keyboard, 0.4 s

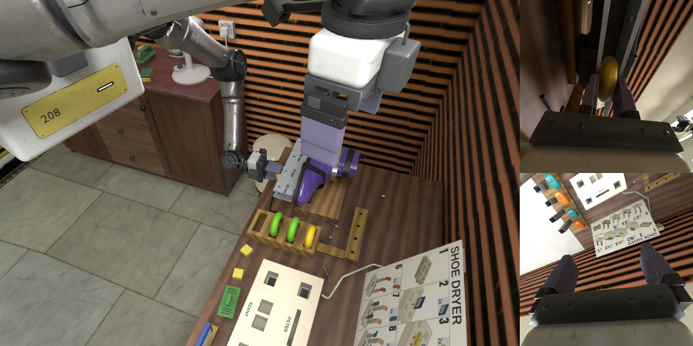R 83 211 278, 0 100 0, 58 0 82, 94. L 39 793 769, 93 1 -36, 1 -100 0, 24. Base. Camera 878, -2 72 70, 100 3 0

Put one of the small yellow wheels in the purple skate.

L> f1 z15
